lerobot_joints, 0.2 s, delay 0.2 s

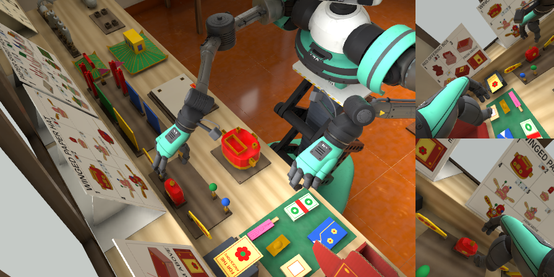R joints 97 6 -85 55 -126 67 -126, 698 22 169, 6 1 -100, 100 0 6, 55, tips 15 12 124, 24 82 125, 6 82 125, -10 40 66, -21 39 60. L joints -1 107 22 122 84 -61 43, 486 311 265, 6 1 -100, -100 0 -6, 18, tips 15 -31 124, 24 -63 125, 6 -64 125, -10 -40 66, -21 -39 60. Torso joints 233. Base. Camera 921 594 1057, -32 -53 -79, -82 57 -5
{"right_j1.pos": 96.6, "right_j2.pos": 5.7, "right_j3.pos": -84.5, "right_j4.pos": 54.5, "right_j5.pos": -125.9, "right_j6.pos": 67.2, "right_j7.pos": -125.9, "right_grip.pos": 58, "right_thumb_x.pos": 15.1, "right_thumb_y.pos": 11.8, "right_thumb_z.pos": 124.0, "right_index_x.pos": 23.5, "right_index_y.pos": 82.1, "right_index_z.pos": 125.4, "right_middle_x.pos": 6.5, "right_middle_y.pos": 82.0, "right_middle_z.pos": 125.2, "right_ring_x.pos": -10.0, "right_ring_y.pos": 40.3, "right_ring_z.pos": 66.2, "right_little_x.pos": -21.5, "right_little_y.pos": 39.2, "right_little_z.pos": 59.9, "left_j1.pos": -0.8, "left_j2.pos": 107.0, "left_j3.pos": 22.0, "left_j4.pos": 121.7, "left_j5.pos": 84.3, "left_j6.pos": -60.6, "left_j7.pos": 43.5, "left_grip.pos": 19, "left_thumb_x.pos": 15.4, "left_thumb_y.pos": -30.9, "left_thumb_z.pos": 123.9, "left_index_x.pos": 23.6, "left_index_y.pos": -63.4, "left_index_z.pos": 125.3, "left_middle_x.pos": 5.8, "left_middle_y.pos": -64.1, "left_middle_z.pos": 125.0, "left_ring_x.pos": -9.7, "left_ring_y.pos": -40.1, "left_ring_z.pos": 65.7, "left_little_x.pos": -21.0, "left_little_y.pos": -38.9, "left_little_z.pos": 59.6, "t1.pos": 233.5, "forward.pos": 0.0, "left.pos": 0.0, "turn_left.pos": 0.0}

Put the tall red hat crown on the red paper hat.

{"right_j1.pos": 93.0, "right_j2.pos": 3.2, "right_j3.pos": -86.5, "right_j4.pos": 48.7, "right_j5.pos": -127.7, "right_j6.pos": 61.5, "right_j7.pos": -126.1, "right_grip.pos": 57, "right_thumb_x.pos": 15.3, "right_thumb_y.pos": 11.6, "right_thumb_z.pos": 124.0, "right_index_x.pos": 23.3, "right_index_y.pos": 82.0, "right_index_z.pos": 125.1, "right_middle_x.pos": 6.3, "right_middle_y.pos": 81.9, "right_middle_z.pos": 125.8, "right_ring_x.pos": -10.0, "right_ring_y.pos": 40.3, "right_ring_z.pos": 66.3, "right_little_x.pos": -20.7, "right_little_y.pos": 38.7, "right_little_z.pos": 59.2, "left_j1.pos": -0.7, "left_j2.pos": 106.8, "left_j3.pos": 22.0, "left_j4.pos": 121.9, "left_j5.pos": 84.2, "left_j6.pos": -60.7, "left_j7.pos": 43.6, "left_grip.pos": 22, "left_thumb_x.pos": 15.2, "left_thumb_y.pos": -29.2, "left_thumb_z.pos": 124.3, "left_index_x.pos": 23.6, "left_index_y.pos": -64.8, "left_index_z.pos": 125.7, "left_middle_x.pos": 5.8, "left_middle_y.pos": -64.7, "left_middle_z.pos": 125.2, "left_ring_x.pos": -10.3, "left_ring_y.pos": -40.2, "left_ring_z.pos": 66.2, "left_little_x.pos": -20.6, "left_little_y.pos": -38.8, "left_little_z.pos": 60.0, "t1.pos": 233.5, "forward.pos": 0.1, "left.pos": 0.0, "turn_left.pos": 0.0}
